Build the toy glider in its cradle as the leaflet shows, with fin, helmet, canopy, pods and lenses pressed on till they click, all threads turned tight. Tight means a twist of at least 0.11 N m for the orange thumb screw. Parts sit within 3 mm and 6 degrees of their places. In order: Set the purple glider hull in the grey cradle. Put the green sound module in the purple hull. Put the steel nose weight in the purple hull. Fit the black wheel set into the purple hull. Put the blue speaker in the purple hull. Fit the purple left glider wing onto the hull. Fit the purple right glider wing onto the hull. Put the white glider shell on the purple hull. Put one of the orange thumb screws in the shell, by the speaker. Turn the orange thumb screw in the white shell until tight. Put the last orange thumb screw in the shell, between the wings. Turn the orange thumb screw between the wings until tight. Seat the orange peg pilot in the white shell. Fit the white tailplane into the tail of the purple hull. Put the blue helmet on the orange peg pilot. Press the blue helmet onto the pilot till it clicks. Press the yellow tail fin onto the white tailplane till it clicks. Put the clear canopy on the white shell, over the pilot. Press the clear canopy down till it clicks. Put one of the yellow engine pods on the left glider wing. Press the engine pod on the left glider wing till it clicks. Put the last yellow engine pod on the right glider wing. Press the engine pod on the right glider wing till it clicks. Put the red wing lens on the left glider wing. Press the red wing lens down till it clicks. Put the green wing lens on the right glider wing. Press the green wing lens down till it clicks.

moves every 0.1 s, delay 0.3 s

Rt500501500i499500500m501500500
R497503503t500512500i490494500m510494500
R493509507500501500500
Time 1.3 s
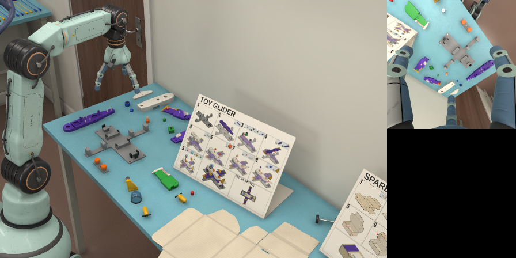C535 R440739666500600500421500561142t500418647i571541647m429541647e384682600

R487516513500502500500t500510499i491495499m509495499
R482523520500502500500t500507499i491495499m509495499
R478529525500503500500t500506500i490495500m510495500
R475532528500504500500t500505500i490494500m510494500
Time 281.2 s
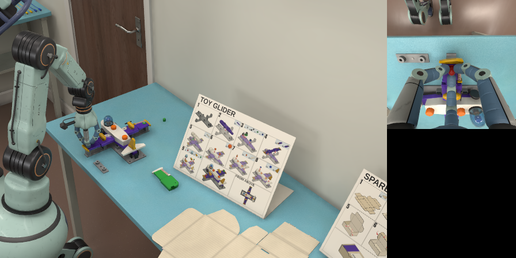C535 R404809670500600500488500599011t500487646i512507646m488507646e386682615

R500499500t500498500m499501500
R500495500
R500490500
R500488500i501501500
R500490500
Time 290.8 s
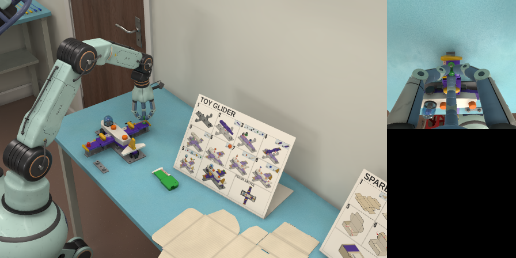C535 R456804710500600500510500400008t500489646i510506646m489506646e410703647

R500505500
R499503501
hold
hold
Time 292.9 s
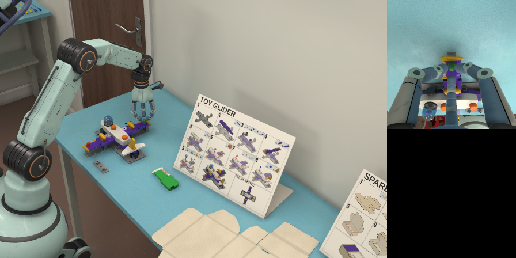C535 R455804710500600500510500400017t500483646i515508646m486508646e410704647

R500500500t500505500
Rt500506499i496498500m504498500
Rt500506500i495497500m505497500
Rt500505500i495497500m505497500
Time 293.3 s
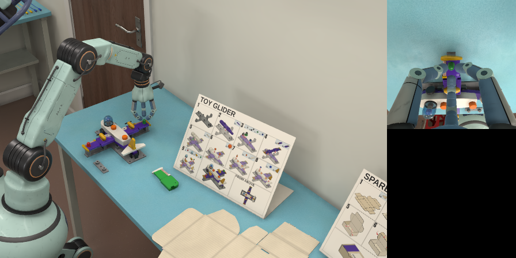C535 R455804710500600500510500400017t500484647i515508646m485509646e410703647

Rt500505500i495498500m505497500
Rt500505500i495497500m505497500
R500504500t500505497i493496496m506496496
R500509500t500511494i486492491m514492491
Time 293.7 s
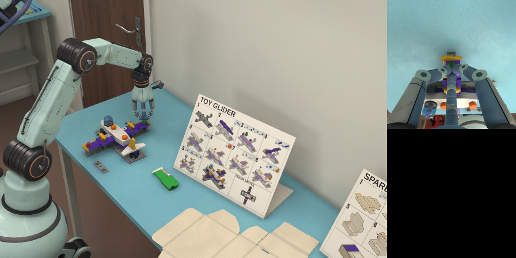C535 R455804710500600500510500400003t500492647i509505647m491505647e410703647

R500511500t500505497i494496496m506496496
R500512500t500507497i492495496m508495496
R500516500
R500518500
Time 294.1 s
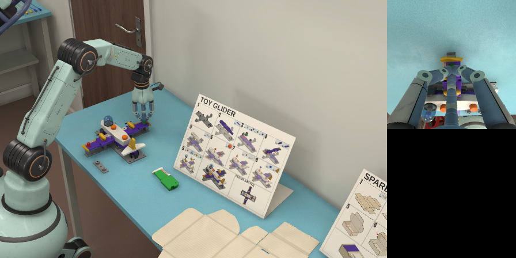C535 R455806710500600500510500400000t500494646i506504647m494504646e410704647

R500518500
R500518501i491495496
hold
hold
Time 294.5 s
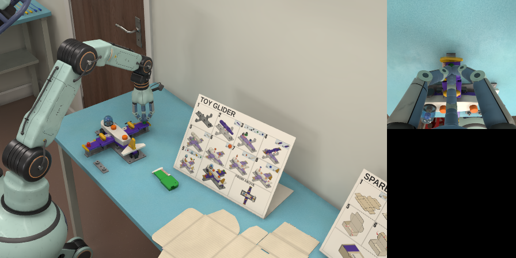C535 R455806710501600501510501400000t500494647i506504646m493504646e411704648

R500508501
R500499501
R500493500t500503498i495497497m505497497
R499489499500499500500t500496499i502501498m498501498
R497485497500495500500t500491499i507504499m493504499
R494482494500489500500t500492500i507504500m493504500
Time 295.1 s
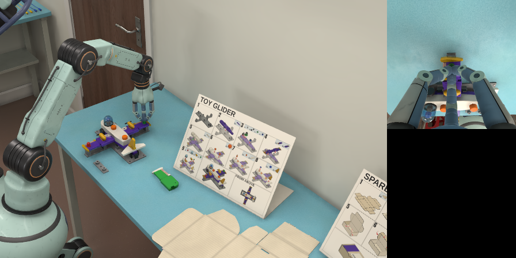C535 R455805710500600500510500400000t500494647i506504647m493504647e410704647

R487478486500477501500
R480473477500464501500t500494501i506503501m494503501
R475472472500455500500t500487500i511506500m489506500
R473472470500451500500i510506500
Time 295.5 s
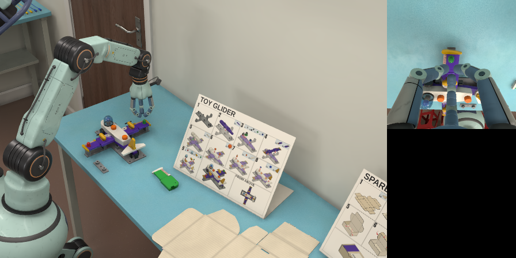C535 R453798708500600500523500403013t500485646i512507646m488507646e408701645

R472472469499450500500m493504500
R472472469499450501500
R474475472499453501500
R478480475499458501500
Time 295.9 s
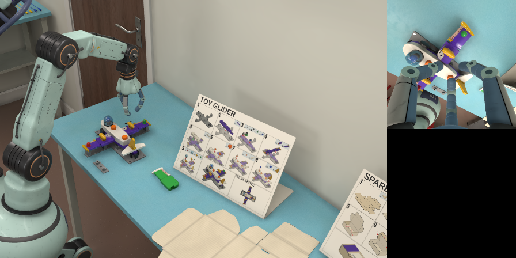C535 R444788697501600501573500432033t500474647i521512647m479512646e399690632

R484489481499470500500
R490497489499481500500
R495500495499490501500
R499500499500497501500
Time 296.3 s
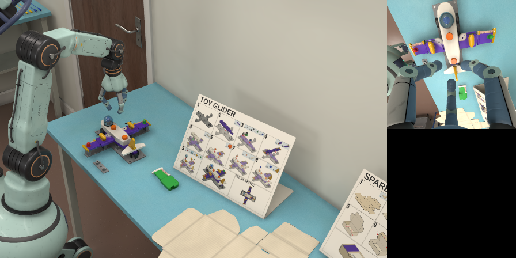C535 R431776684500600500600500501040t500472646i524514647m476514646e389683617

hold
hold
R500501500
hold
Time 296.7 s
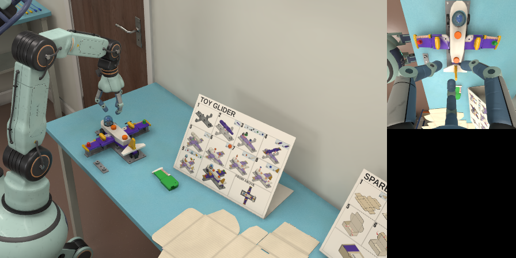C535 R430776682500600500599500514040t500472646i524514647m476514646e386682614

hold
hold
hold
hold
hold
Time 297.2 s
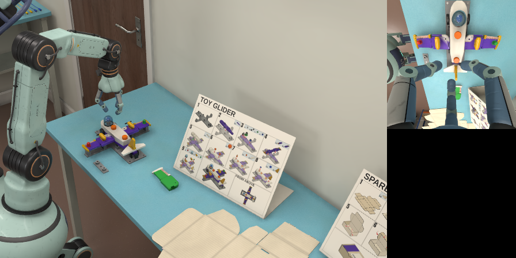C535 R430776682500600500599500513040t500472646i524514647m476514646e386682614

hold
hold
hold
hold
